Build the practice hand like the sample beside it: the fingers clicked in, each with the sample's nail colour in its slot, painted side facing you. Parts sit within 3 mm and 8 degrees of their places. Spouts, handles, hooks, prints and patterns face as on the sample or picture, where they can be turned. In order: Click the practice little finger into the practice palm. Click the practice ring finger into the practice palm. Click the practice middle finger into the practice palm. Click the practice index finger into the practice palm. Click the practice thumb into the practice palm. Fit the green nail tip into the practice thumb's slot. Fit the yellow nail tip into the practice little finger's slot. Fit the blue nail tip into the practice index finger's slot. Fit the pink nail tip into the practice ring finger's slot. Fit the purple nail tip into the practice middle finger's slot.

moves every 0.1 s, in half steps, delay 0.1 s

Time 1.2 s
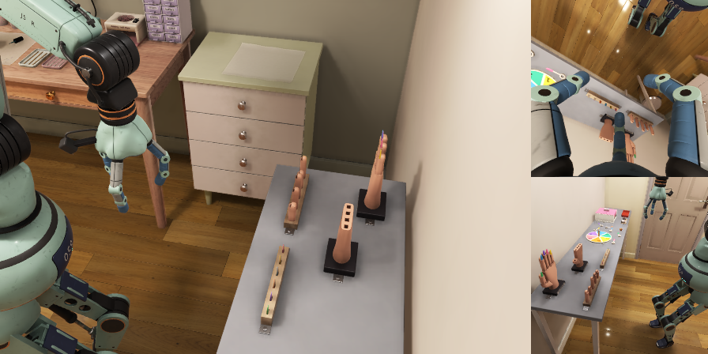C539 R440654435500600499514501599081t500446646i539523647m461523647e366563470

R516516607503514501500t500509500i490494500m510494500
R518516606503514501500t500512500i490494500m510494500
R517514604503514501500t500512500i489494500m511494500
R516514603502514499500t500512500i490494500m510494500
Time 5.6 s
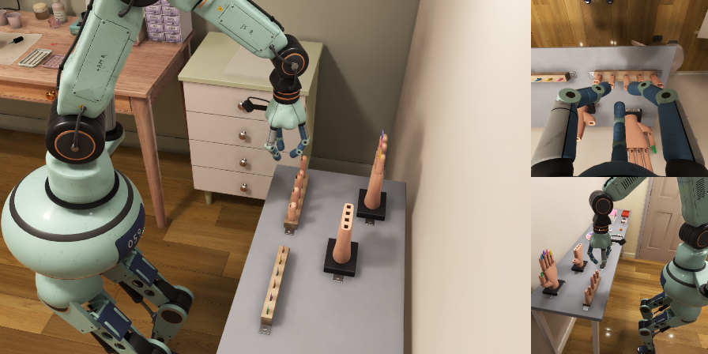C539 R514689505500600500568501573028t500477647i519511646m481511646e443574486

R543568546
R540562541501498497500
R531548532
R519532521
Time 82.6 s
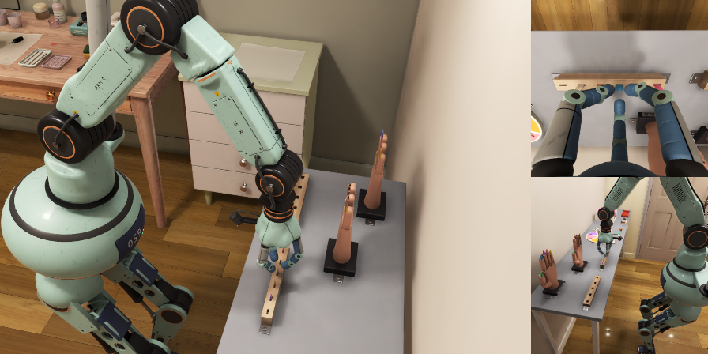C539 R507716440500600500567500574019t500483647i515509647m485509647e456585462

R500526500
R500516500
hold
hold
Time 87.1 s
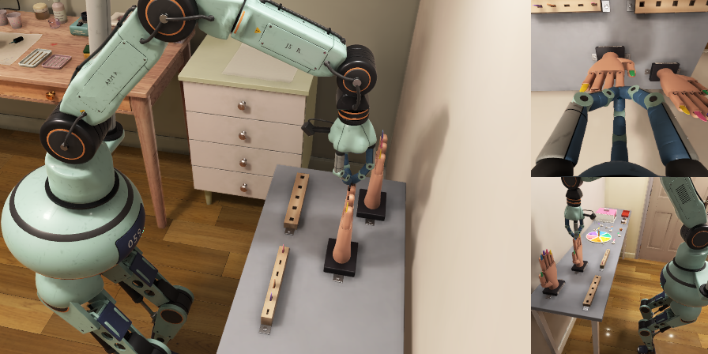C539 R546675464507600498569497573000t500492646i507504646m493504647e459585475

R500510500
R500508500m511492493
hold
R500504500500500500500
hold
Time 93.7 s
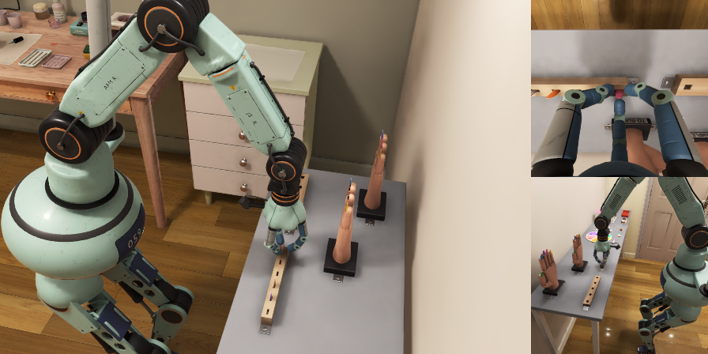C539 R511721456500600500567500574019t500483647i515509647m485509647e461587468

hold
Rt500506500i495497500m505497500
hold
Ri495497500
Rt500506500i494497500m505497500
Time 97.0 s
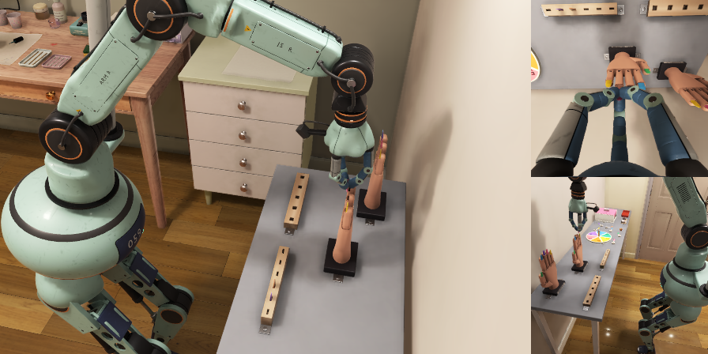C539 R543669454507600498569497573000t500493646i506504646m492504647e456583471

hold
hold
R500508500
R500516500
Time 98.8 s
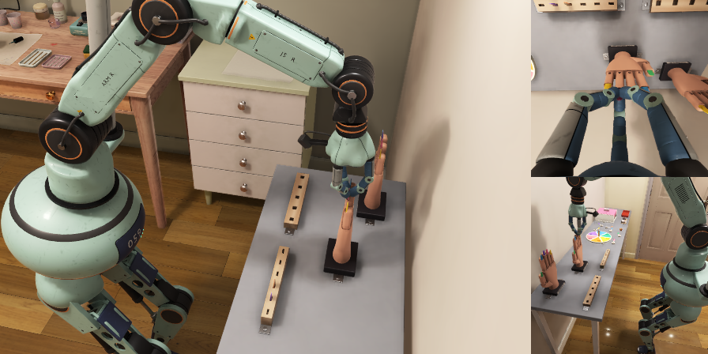C539 R544675454507600498569497573000t500493646i507504647m493504646e458585471

Rt500497500i503502500m497502500
Rt500495500i504503500m496503500
Rt500493500i506504500m494503500
Rt500495500m494503501
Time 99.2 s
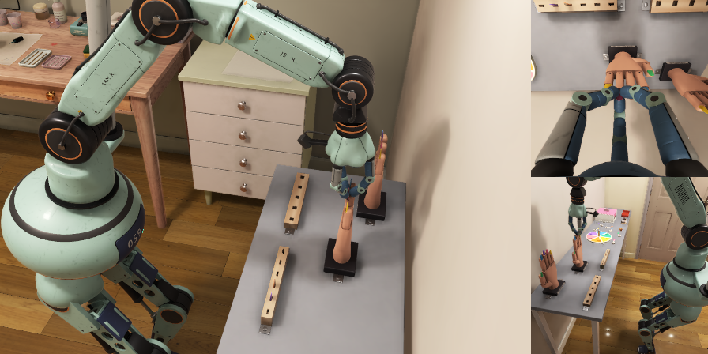C539 R544675454507600498569497573005t500490646i509505647m491506646e458585471

Ri503501500m494503501
R501498502i501500500m498501501
R503490501501500504500m501500500
R502480499503500508500m502499500
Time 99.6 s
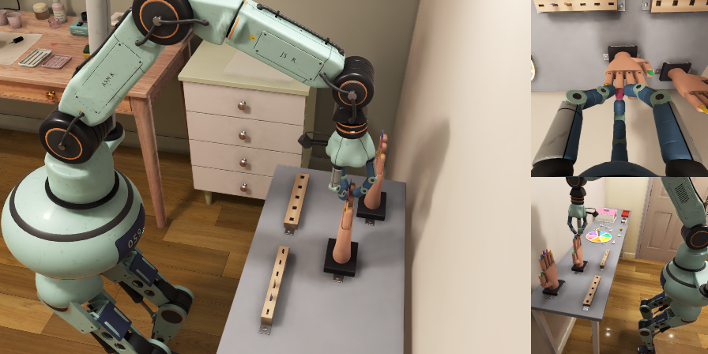C539 R544675454507600498569497573016t500485646i514508647m485509647e458585471

R502478499503500508500
R500480500501500509500
R501486502
R501496502
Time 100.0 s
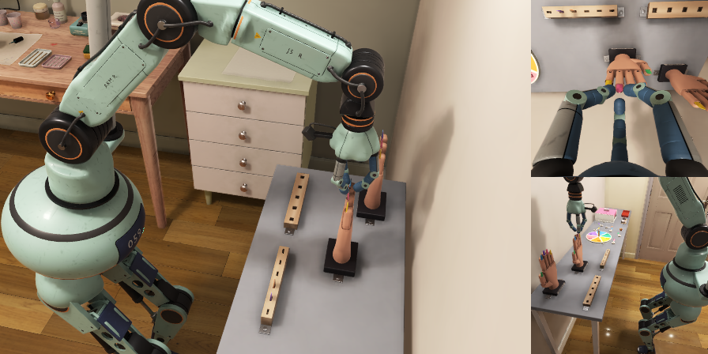C539 R544671454501600499569500573015t500485646i514508647m487508647e460587470

hold
Rt500504500i495498500m504497500
hold
Rt500505500i495497500m504497500
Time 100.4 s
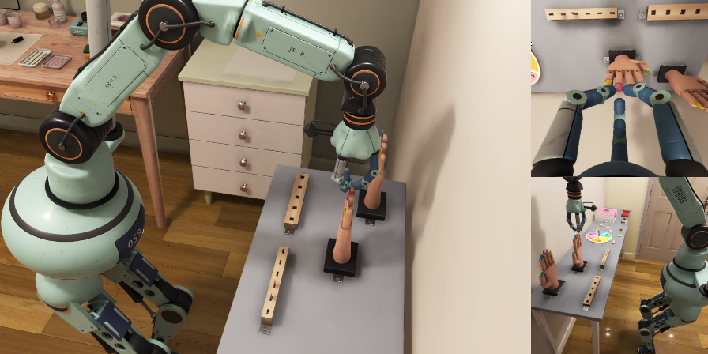C539 R544670454500600499569500573014t500485646i513507647m488507647e461587471

Rt500505500i495497500m505497500
Rt500505500i495497500m505498500
Rt500505500i495497499m505497499
Rt500502500i498499499m502499499
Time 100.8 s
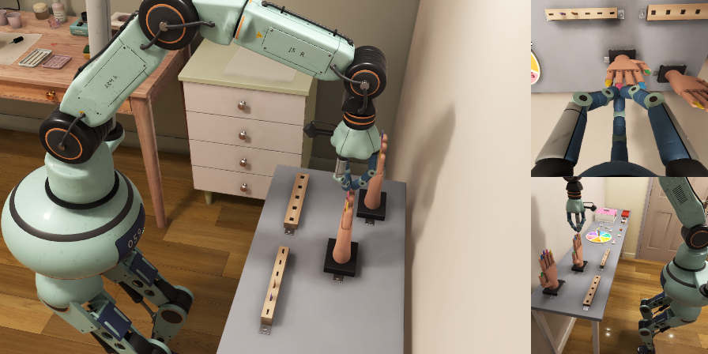C539 R544670454500600499569500573001t500491647i507504647m492504647e461587471

R500510500t500504498i493496496m506496496
R502520499m507496496
R503522498t500504498m507496497
R504522499t500505498i493496496m508496496
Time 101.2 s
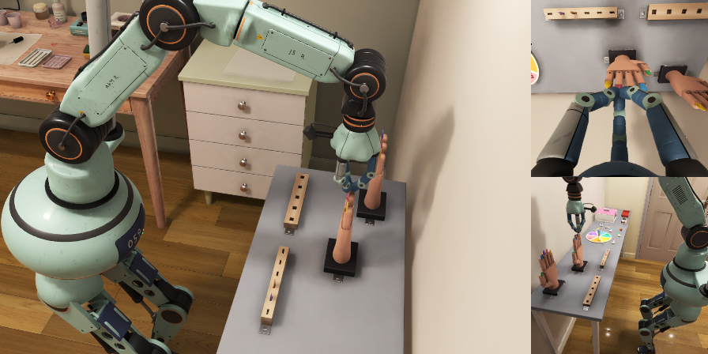C539 R544672454500600499569500573000t500493647i506503647m493503647e461588470

R504516499t500505498i493495496
hold
R503516498
hold
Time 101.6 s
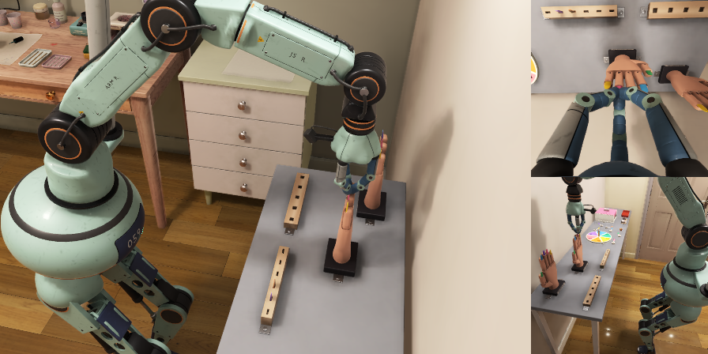C539 R545673454500600499569500573000t500494646i505503646m496502646e462588470

R502512499m507496496
R502496499
R502478499500506500500t500504498i494497497m505497497
R496470493500534500500t500501499i498499499m501499499
R484476487500564500500t500494500i505503500m494503500
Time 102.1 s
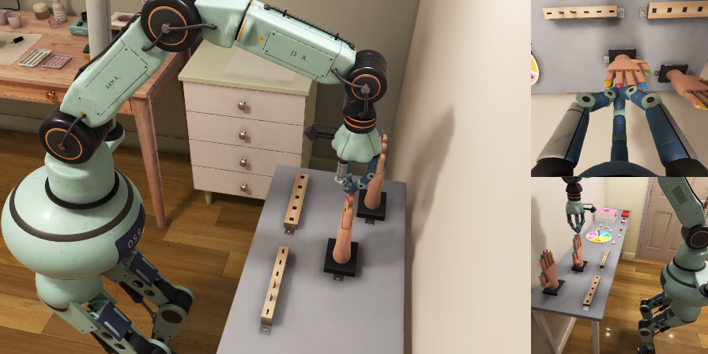C539 R545671454500600499570500571000t500494647i505502647m496502646e461588470

R474500479502578499500t500490500i509506500m490506500
R468520473502582499500
R463534470500586500500t500494500i506504500
R460542469500586500500
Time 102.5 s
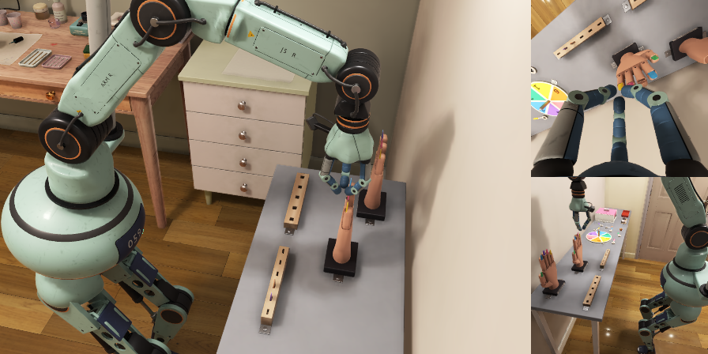C539 R540670449501600500597500524012t500485647i512507647m488507646e457585469

R456548467500586500500
R454550468501586502500
R456550467500586500500
R456552467500584500500
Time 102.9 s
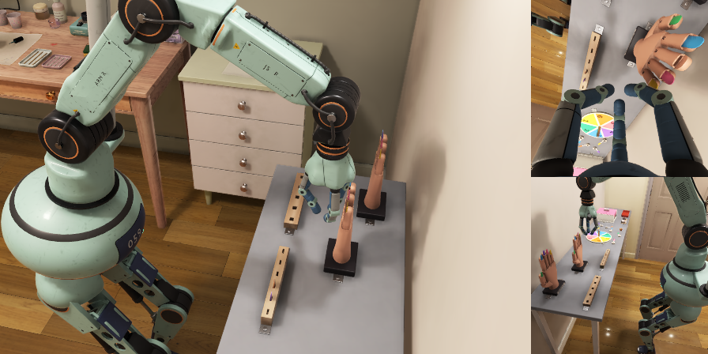C539 R530681442500600500591500459018t500483647i515509647m485508646e454583467

R456552467500584500500
R456550467500584500500
R457550469500584500500
R457550469500584500500
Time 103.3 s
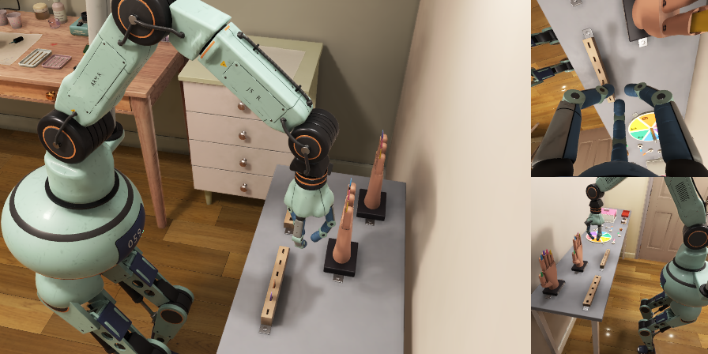C539 R520692435500600500548500412019t500483647i515509647m485508646e452582463

R457550469500584500500
R457552469500586500500
R460552469500586500500
R462554472500584500500
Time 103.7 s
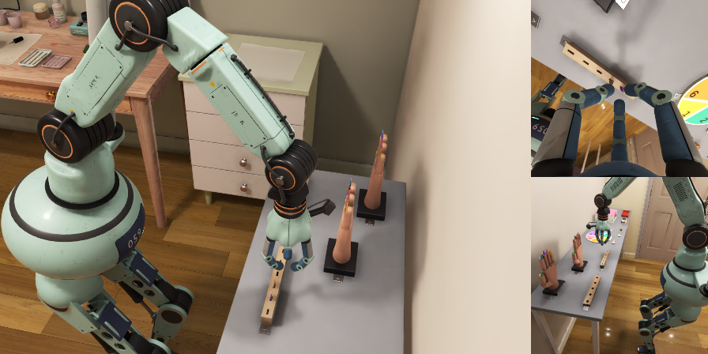C539 R511703428500600500486500401019t500483647i515509647m485508646e452583459

R471548478500572500500
R479538487500558500500
R491520494500532500500
hold
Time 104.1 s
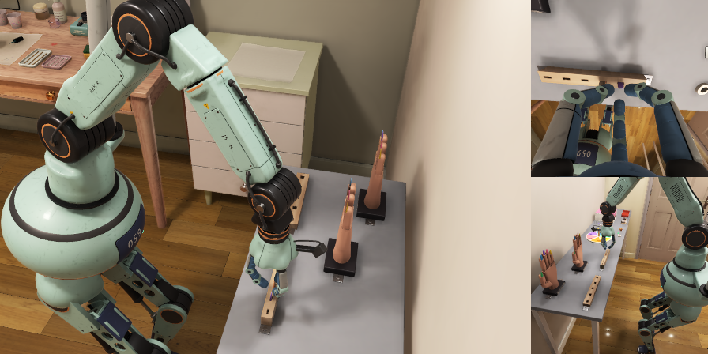C539 R504714423500600500436500423019t500483647i515509647m485508646e454587455

hold
hold
R500514500
R500526500
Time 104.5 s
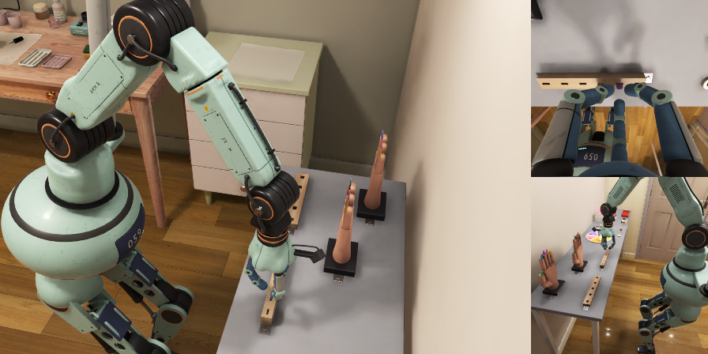C539 R504714423500600500433500426019t500483647i515509647m485508646e455587454

R500530500
R500526500
hold
R500504500
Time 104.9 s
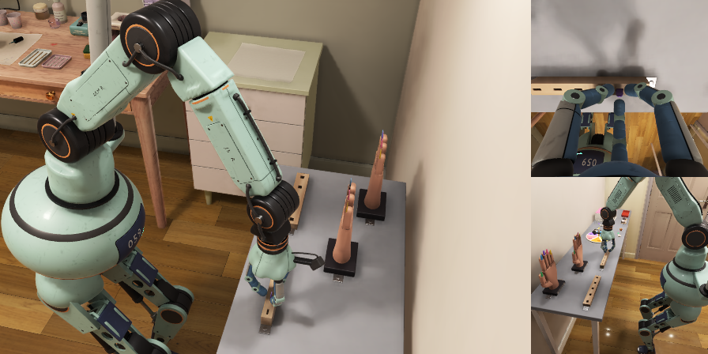C539 R504720423500600500433500426019t500483647i515509647m485508646e457590453

hold
Rt500505500i495497500m504498500
hold
Rt500505500m504498500
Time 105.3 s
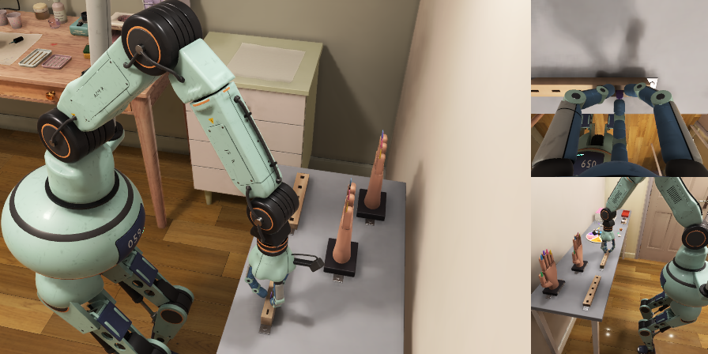C539 R504721423500600500433500426015t500485647i513508647m486508646e458590453

Rt500505500i495497500m504498500
Rt500505500i495497500m504498500
Rt500505500i495497500m504498500
Rt500505500i495497499m504497500
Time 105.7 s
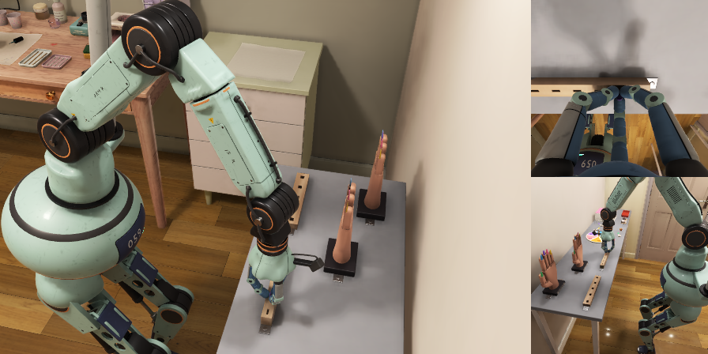C539 R504721423500600500433500426004t500491647i508505647m491505647e458590453

Rt500502499i497498498m502499499
Rt500505497i493496495m507496496
Rt500508495i489493492m511494493
Rt500508495i488493492m511494493
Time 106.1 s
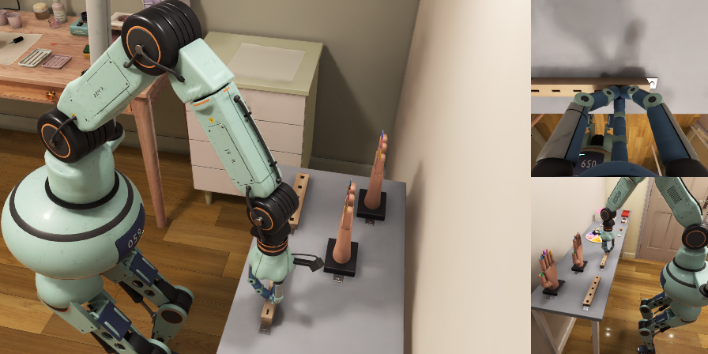C539 R504721423500600500433500426001t500492647i507504647m492505647e458590453

hold
Ri489494493
hold
hold
R500486500
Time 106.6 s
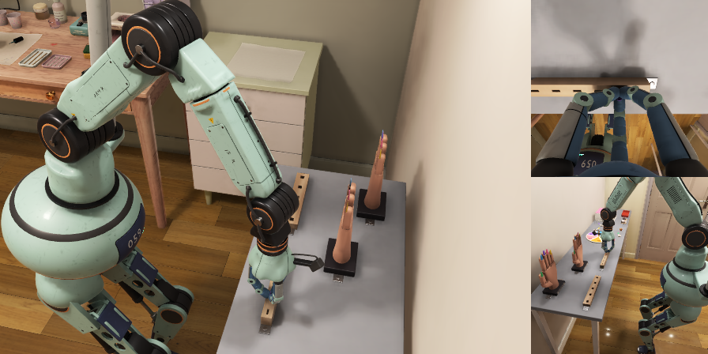C539 R504721423500600500433500426000t500492646i506503646m492504646e458590453

R500472500498496501500
R503464505498480501500
R509460511500460500500
R519456518499440498500
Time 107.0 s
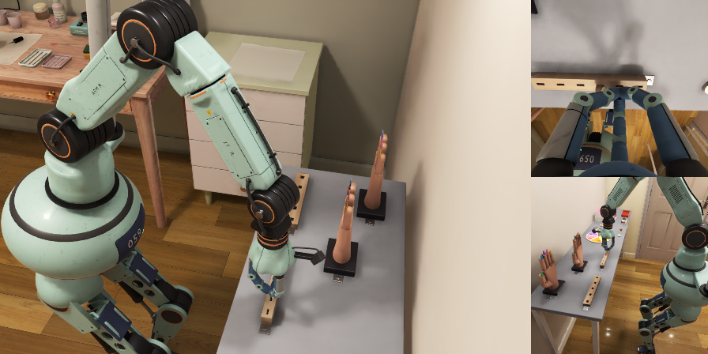C539 R504716423500600499438499422000t500492646i506503646m492504646e455588454

R527452525499428498500
R530450530500422500500
R533452531500422500500
R533452531499422498500
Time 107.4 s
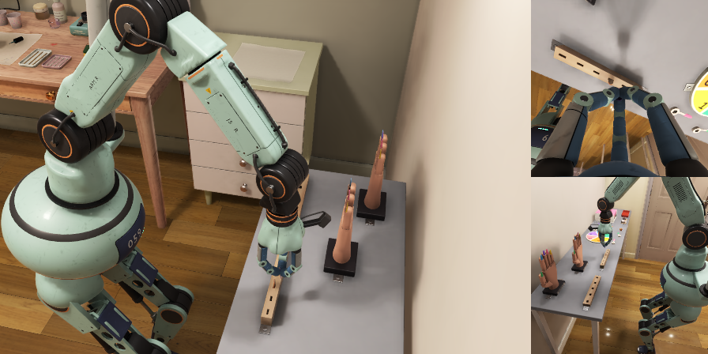C539 R510705428501600499485499401000t500492646i506503646m492504646e452583459

R534450533499420498500
R532452534497418499500
R534452533497420499500
R534452533497422499500
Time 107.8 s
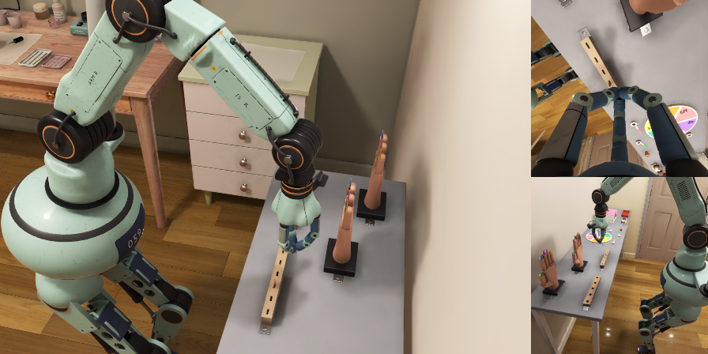C539 R517694435503600499545498411000t500492646i506503646m492504646e450581464

R534454533497422499500
R534452533497420499500
R534452533497420499500
R535452534497420499500
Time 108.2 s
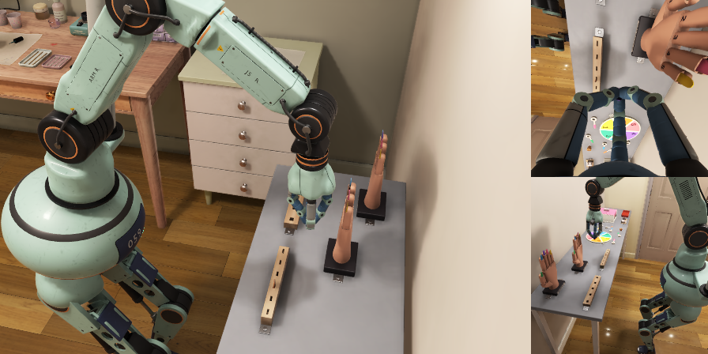C539 R525684443504600498588496452000t500492646i506503646m492504646e449579468

R538456535497420499500
R540460534496420498500
R541464535494420499500
R542470534496422501500
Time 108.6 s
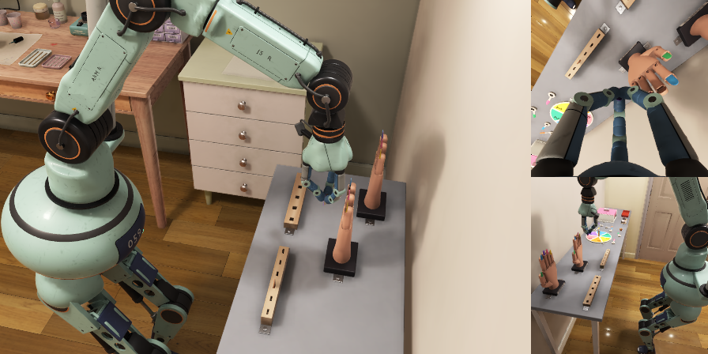C539 R533674450506600498599495512000t500492646i506503646m492504646e450579471

R547478534496422501500
R542488527494434499500
R533492521496450498500
R518496512499472498500
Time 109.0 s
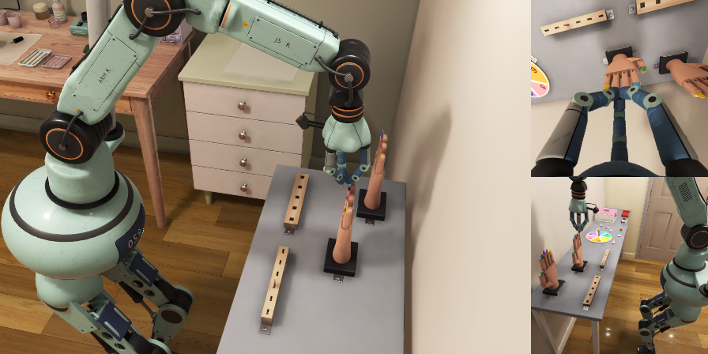C539 R542669457506600497577497563000t500492646i506503646m492504646e455582473

R505500504500492500500
hold
hold
R500508500
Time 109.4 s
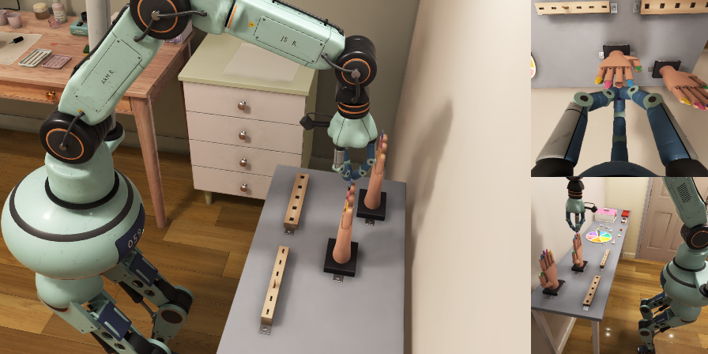C539 R545668459507600498569497573000t500492646i506503646m492504646e457584473

R500516500i490494494m510494493
R500518500
R502514499
R503510498
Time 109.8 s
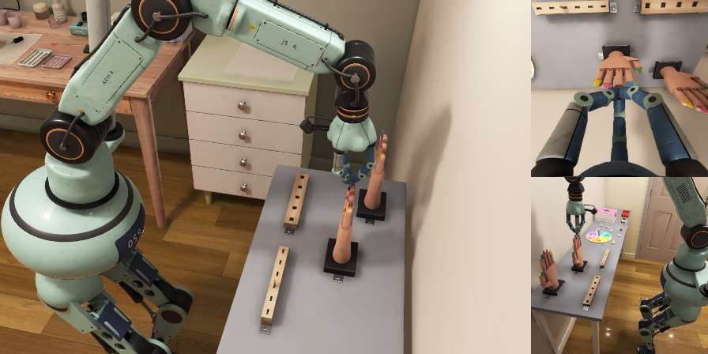C539 R545671459507600498569497572000t500492646i506503646m492504646e457584473

R502508499
R502506499
R500506500
R500508500
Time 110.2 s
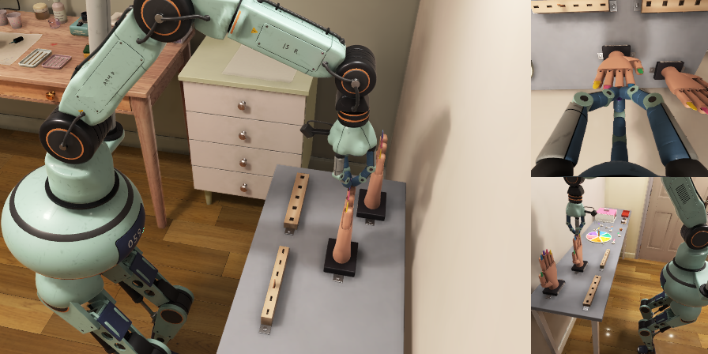C539 R545673459507600498569497572000t500492646i506503646m492504646e458585473

R500510500
R500508500
hold
hold
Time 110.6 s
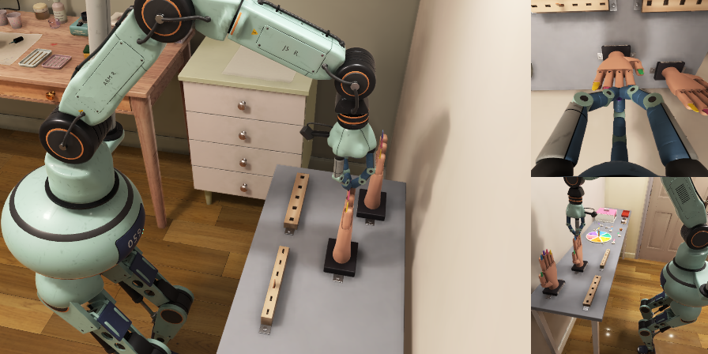C539 R545674459507600498569497572000t500492646i506503646m492504645e458585473

R500504500
Rt500506497i492496496m508496496
Rt500502499i497499499m503499499
Rt500499500i501501500m499501500
Rt500497500i503502500m497502500
Rt500495500i504502500m496503500
Rm496502500
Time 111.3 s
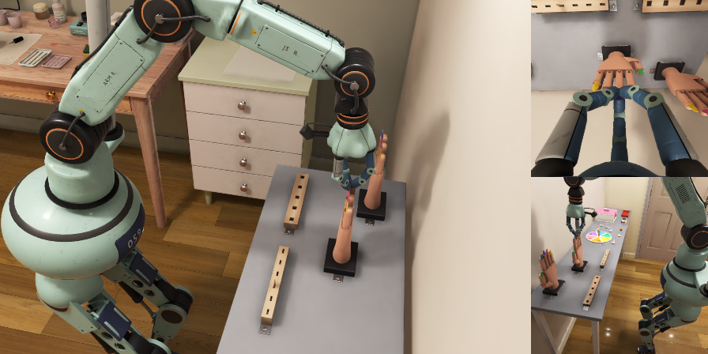C539 R545674459507600498569497572003t500491646i508504647m491505645e458585473

Ri503502500m496502501
Ri501501500m495502502
R500498500m495503502
R502488499501500504500
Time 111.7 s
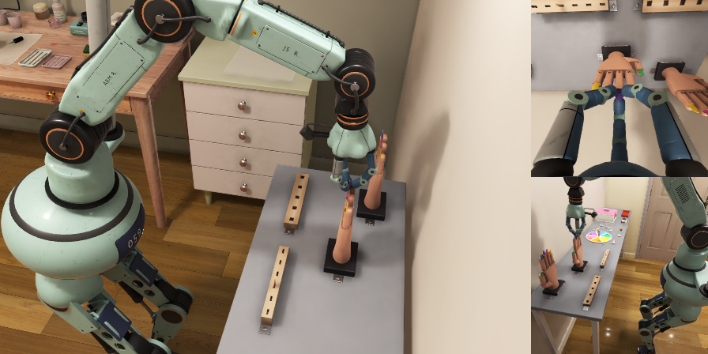C539 R545674459507600498569497572009t500487646i511506647m490506644e459585473

R502480499503500508500i502501500
R503476501503500508500t500499500m501500501
R502478499503500508500
R500488500i501501500
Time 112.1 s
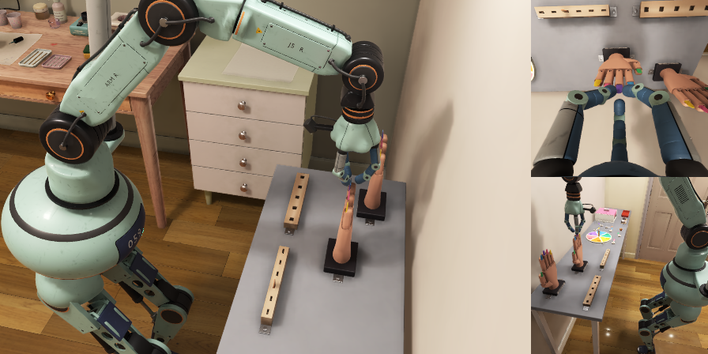C539 R545670459502600499569499572014t500486646i512507647m486508646e460586473

Rt500499500
hold
Rt500504500i496498500m504497500
hold
Rt500504500i496498500m504497500
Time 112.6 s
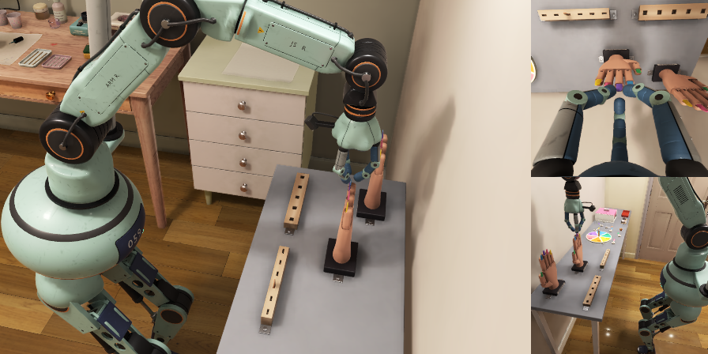C539 R545669459500600500569500572011t500487646i512507647m489507647e461587472

Rt500504500i495497500m505497500
Rt500504500i495497500m505498500
Rt500504500i495497500m505498500
R502504499t500505500
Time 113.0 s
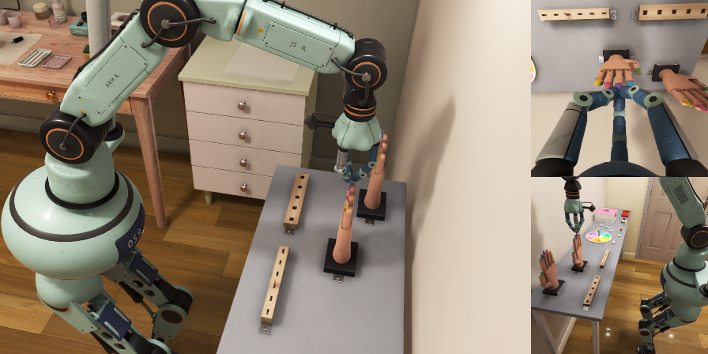C539 R545669459501600500569500572001t500491647i507504647m493504647e461587472

R502514499t500504499i494497497m506497497
R502522499t500505498i493496496m507496496
R504524499t500506497i491495495m509494495
R504518499i490495494m510494494
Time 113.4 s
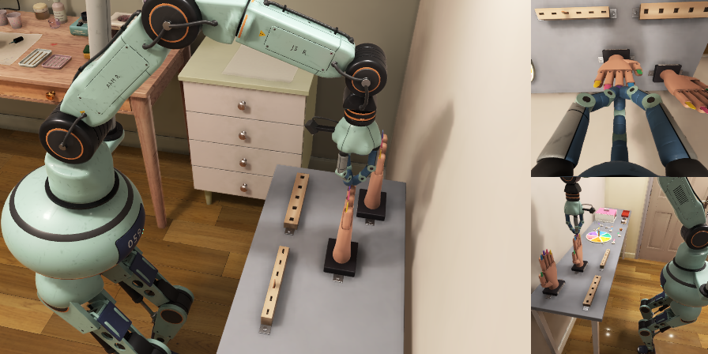C539 R545672459501600500569500572000t500494647i505503647m495503647e461587472

R504516499t500506497i491495495
hold
hold
R503496498
R502476499t500504498i494496497m506496497
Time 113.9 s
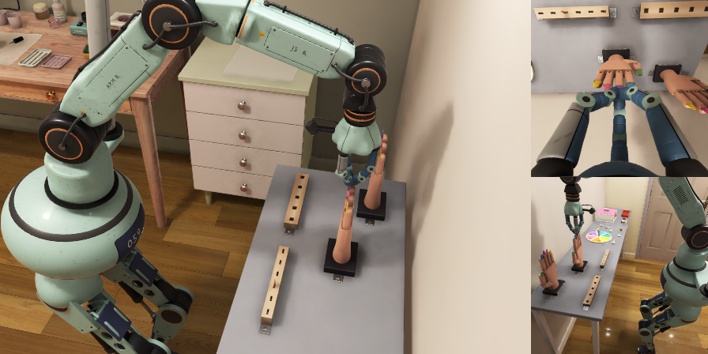C539 R546672459501600500569500572000t500494647i505503646m495503647e462588472

R494448499t500501499i499499499m501499499
R479432502t500494500i505503500m494504500
R452442504t500483500i515509500m485509500
R430458504t500492500i506504500m494504500
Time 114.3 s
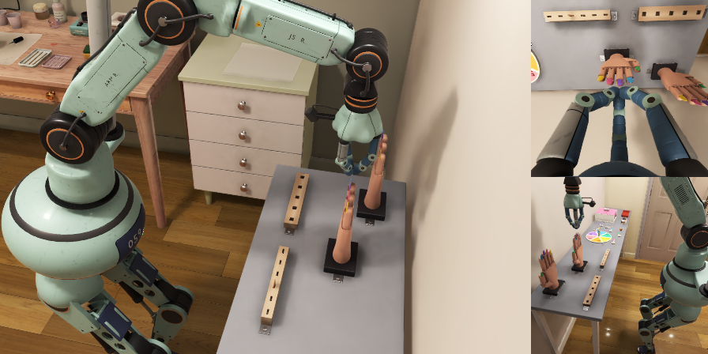C539 R544662459501600500569500572000t500492647i506504647m493503647e458585473

R435476503t500488500i512506500m489507500
R452490504t500482500i517509500m483510500
R477498501t500470500i527515500m474516500
Rt500464500i532519500m467519500
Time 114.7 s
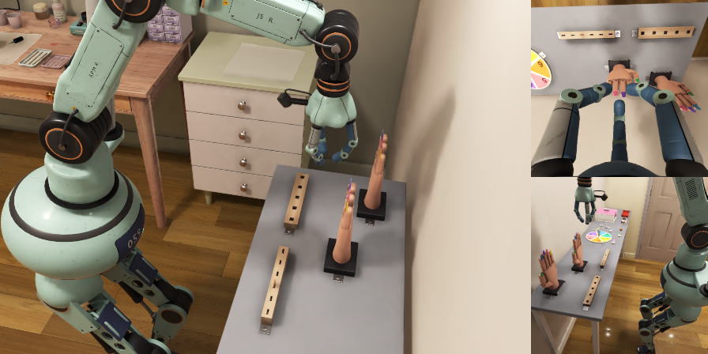C539 R531656459501600500569499572030t500476647i519511647m481511647e446576474

Rt500462499i535520499m465520499
Rt500465500i532519500m468518500
Rt500478500i524514499m477513499
hold
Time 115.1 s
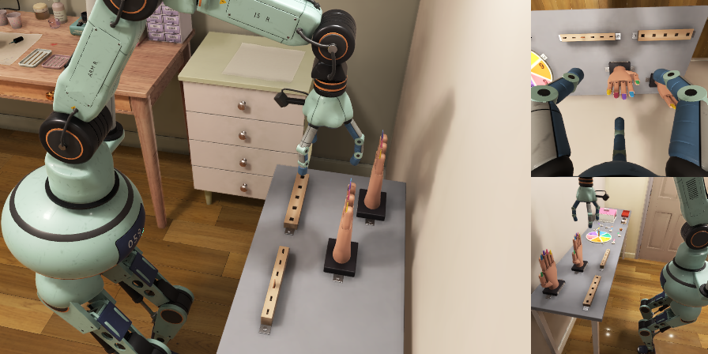C539 R530656459501600500569500572120t500430648i558534648m442534648e445576474

Rt500495499
hold
Rt500498499
hold
